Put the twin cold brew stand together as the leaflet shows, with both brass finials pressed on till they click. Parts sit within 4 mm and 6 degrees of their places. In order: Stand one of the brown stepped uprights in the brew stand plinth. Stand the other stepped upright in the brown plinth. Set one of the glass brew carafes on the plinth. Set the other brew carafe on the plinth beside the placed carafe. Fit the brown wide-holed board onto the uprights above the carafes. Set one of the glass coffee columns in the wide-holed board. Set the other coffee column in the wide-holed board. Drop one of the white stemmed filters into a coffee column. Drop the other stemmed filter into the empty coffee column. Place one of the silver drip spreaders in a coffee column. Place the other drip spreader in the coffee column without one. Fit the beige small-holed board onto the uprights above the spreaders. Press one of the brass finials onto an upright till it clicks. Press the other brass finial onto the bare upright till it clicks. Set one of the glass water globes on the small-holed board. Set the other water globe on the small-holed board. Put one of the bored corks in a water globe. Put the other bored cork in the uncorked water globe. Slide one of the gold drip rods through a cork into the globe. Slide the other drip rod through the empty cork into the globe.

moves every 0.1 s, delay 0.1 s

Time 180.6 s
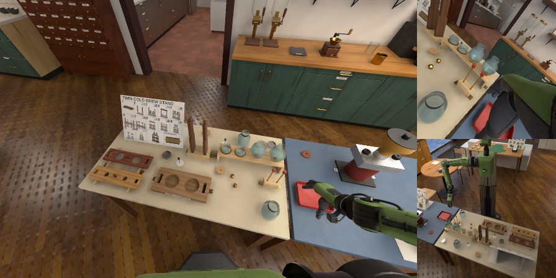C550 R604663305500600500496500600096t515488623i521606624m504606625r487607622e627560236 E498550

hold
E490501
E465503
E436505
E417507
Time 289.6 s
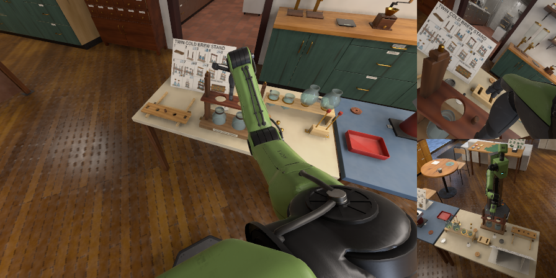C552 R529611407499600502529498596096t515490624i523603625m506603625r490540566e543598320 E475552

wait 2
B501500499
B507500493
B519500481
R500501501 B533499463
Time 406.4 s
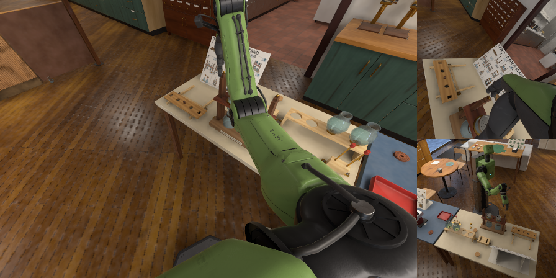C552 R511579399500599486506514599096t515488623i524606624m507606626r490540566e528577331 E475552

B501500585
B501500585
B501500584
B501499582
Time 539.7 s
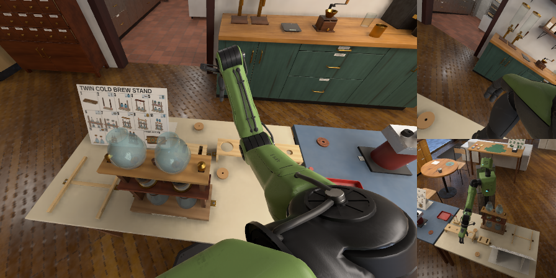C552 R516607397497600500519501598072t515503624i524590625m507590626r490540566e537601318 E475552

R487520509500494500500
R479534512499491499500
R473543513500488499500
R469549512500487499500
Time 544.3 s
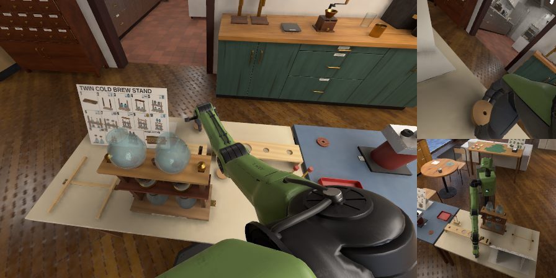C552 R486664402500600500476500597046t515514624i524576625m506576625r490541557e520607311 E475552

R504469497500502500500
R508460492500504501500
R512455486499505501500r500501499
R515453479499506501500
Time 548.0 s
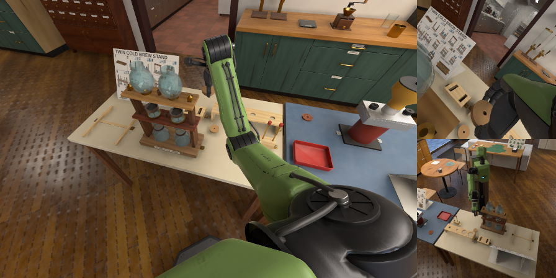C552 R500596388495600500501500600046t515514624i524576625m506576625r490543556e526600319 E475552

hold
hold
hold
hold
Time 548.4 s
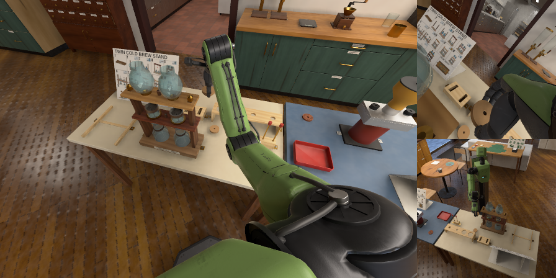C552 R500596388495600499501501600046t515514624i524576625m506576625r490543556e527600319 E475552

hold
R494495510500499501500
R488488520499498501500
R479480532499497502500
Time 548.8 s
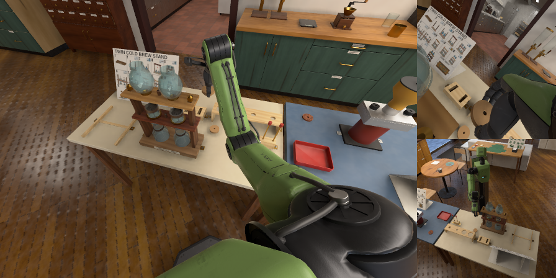C552 R499595391495600499500501600046t515514624i524576625m506576625r490543556e524596321 E475552

R471475538499495503500
R466469538499494503500
R463465532500493503500
R460462524501491502500
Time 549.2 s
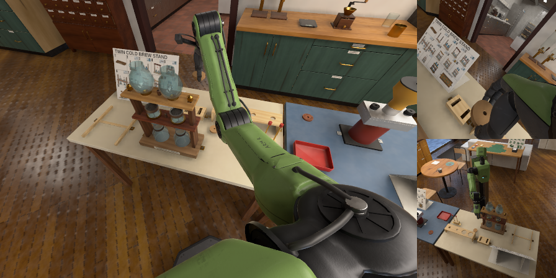C552 R486584406492600496493504600046t515514624i524576625m506576625r490543556e514575329 E475552

R457460517501490501500
R455457507501488500500
R453456497502487499500
R452458486503486498500
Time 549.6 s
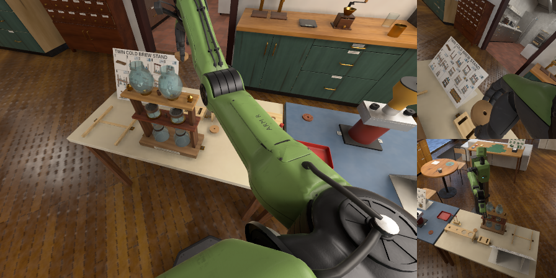C552 R468568411492599494477504597046t515514624i524576625m506576625r490543556e505547329 E475552

R453462478503485497500
R454472470504484496500
R456483464503484496500
R463496460502485497500
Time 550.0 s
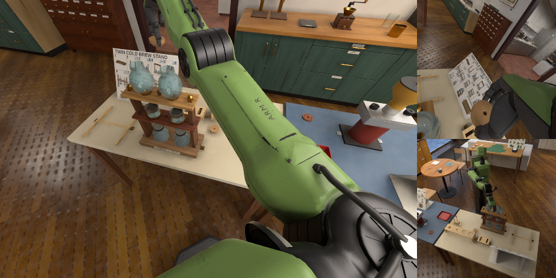C552 R450554401497600498456501590046t515514624i524576625m506576625r490543556e495538324 E475552

R472502460502487498500
R482510464501490500500
R489512471500493500500
R494515481499495500500
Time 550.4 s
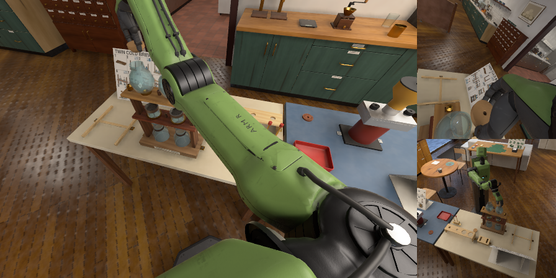C552 R439556385500600501440499580046t515514624i524576625m506576625r490543556e488553320 E475552

R496515489499497500500
R499510495500498500500m499494499
R500504498
hold
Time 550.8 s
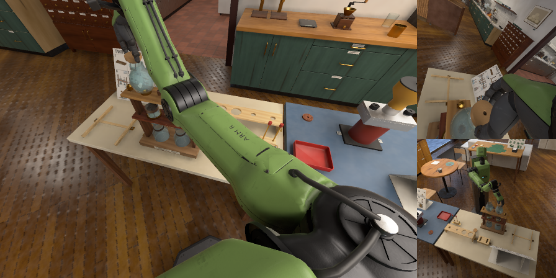C552 R438560382500600501438499578046t515514624i524576625m506576625r490543556e487559319 E475552

R499500499499500500500
hold
hold
R500502501500499499500
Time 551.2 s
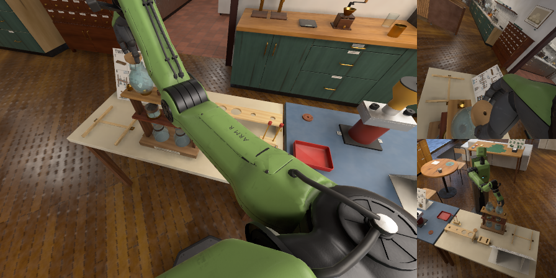C552 R438560382500600500438500578046t515515624i524576625m505575626r490543556e487558319 E475552

R500505502501498499500
R500507501
R501507501
R501506500
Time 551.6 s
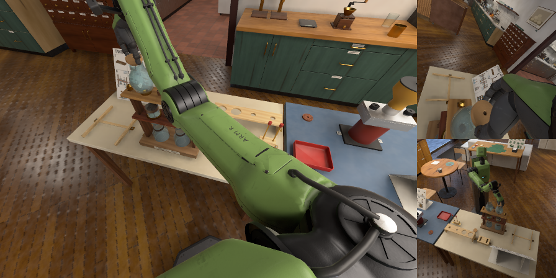C552 R438562382501600501436500577046t515515624i524576625m505575626r490543556e487560319 E475552

R500507500
hold
hold
hold
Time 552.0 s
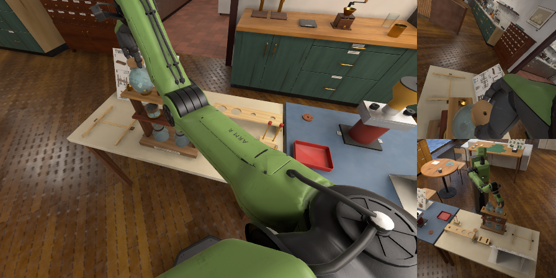C552 R438564382501600501436500577046t515515624i524576625m505575626r490543556e487562319 E475552

Rt500507500i500496500m500497500
Rt500499500i500499500m500499500
Rt500499500i500502500m500501500
Rt500498500i500503500m500503500
Rt500497500i500504500m500504500
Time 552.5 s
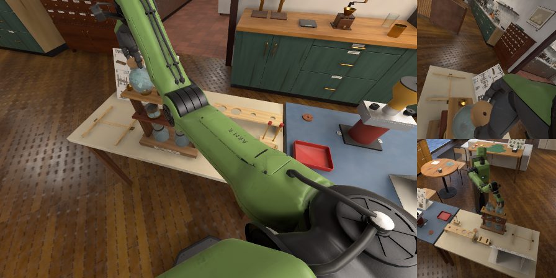C552 R438564382501600501436500577050t515512625i524578625m505577626r490543556e487562319 E475552

Rt500493500i500508500m500509500r500499502
Rt500491500i500511500m500512500r500499505
Rr500497506
Rt500497500m501505499r500498506
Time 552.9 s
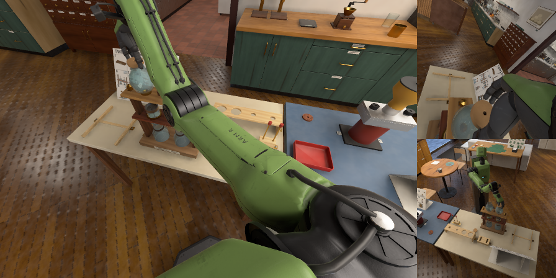C552 R438564382501600501436500577070t515504625i524588625m505589626r490541560e487562319 E475552

Rr500499505
hold
hold
Rr500500501
hold
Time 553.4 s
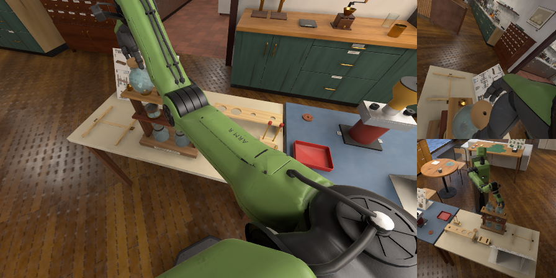C552 R438564382501600501436500577072t515503625i524590625m506590625r490540566e487562319 E475552

R500494500
R501484500500501500500
R501476500500502500500
R500474499500502500500
R500479499500502500500
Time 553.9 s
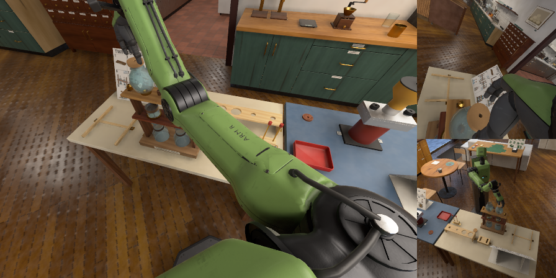C552 R438557382501600501438500578072t515503625i524590625m506590625r490540566e487554320 E475552

R500489500
hold
hold
hold
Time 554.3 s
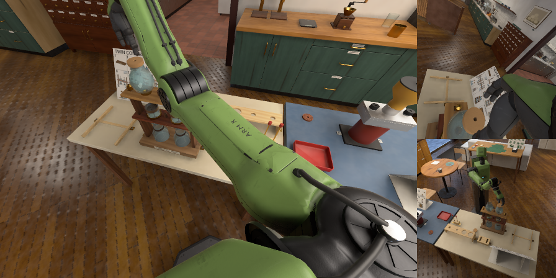C552 R438553382501600500439500579072t515503625i524590625m506590625r490540566e487552320 E475552

hold
B500500499
B500500490
B500500473
R502500500 B500500454
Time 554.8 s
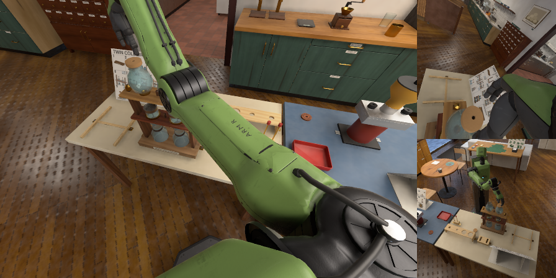C552 R438553382501600501439500579072t515503625i524590625m506590625r490540566e488552320 E475552

B500500442
R503500500 B500500436
B500500438
B500500446
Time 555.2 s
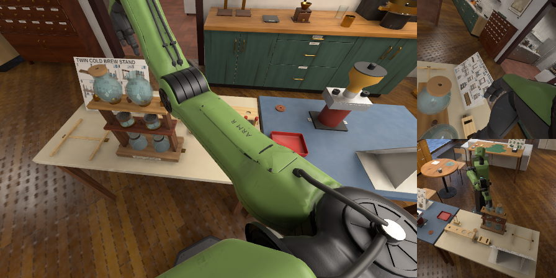C552 R439553382501600501439500579072t515503625i524590625m506590625r490540566e487552320 E475552

B500500461
R498500500 B500500480
hold
R497500499
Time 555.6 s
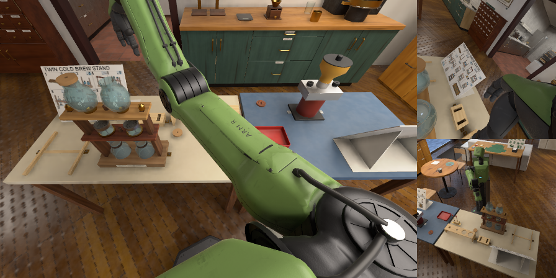C552 R438553382500600501439500579072t515503625i524590625m506590625r490540566e487552320 E475552

hold
R500499500
hold
hold
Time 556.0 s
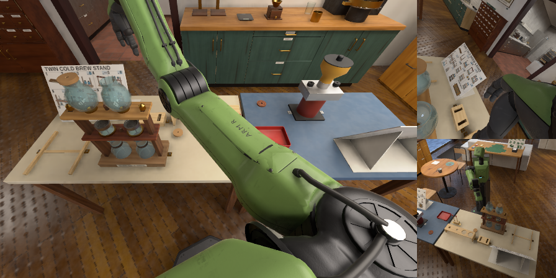C552 R438553382501600501439500579072t515503625i524590625m506590625r490540566e487552320 E475552

hold
R501511501498499498500
R503525503497498496500
R505540506497497495500
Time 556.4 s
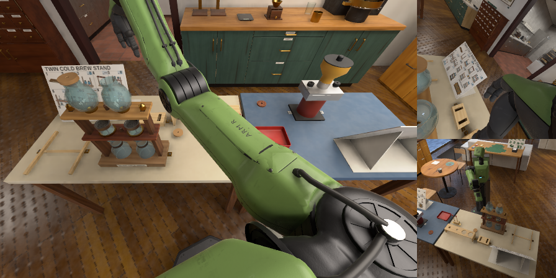C552 R439558383503600498438503578072t515503625i524590625m506590625r490540566e487553320 E475552

R507549509498496496500
R511555511501496497500
R514557512504495498500
R516557512507495499500
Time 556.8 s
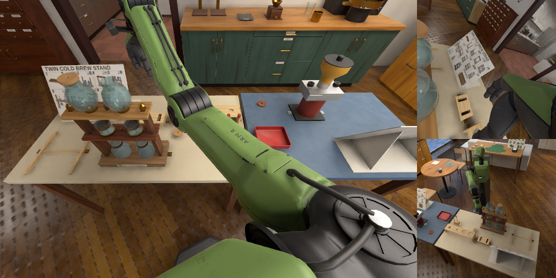C552 R443580387508600500433506574072t515503625i524590625m506590625r490540566e491569319 E475552

R518557511509496499500
R520557507508496499500
R519557502506497498500
R518557498504498498500
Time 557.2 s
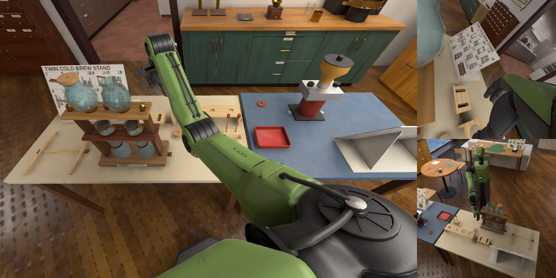C552 R451604390510599511429499570072t515503625i524590625m506590625r490540566e497590314 E475552

R516558494502499498500
R513559491500499498500
R511558490498499497500
R508559493
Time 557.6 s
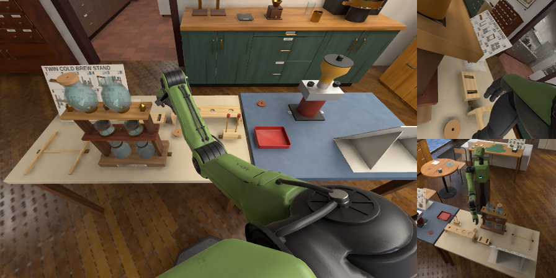C552 R457628387513598512428501569072t515503625i524590625m506590625r490540566e503604307 E475552

R506559498
R503557504501500499500
R500551508502500499500
R498538508503500500500
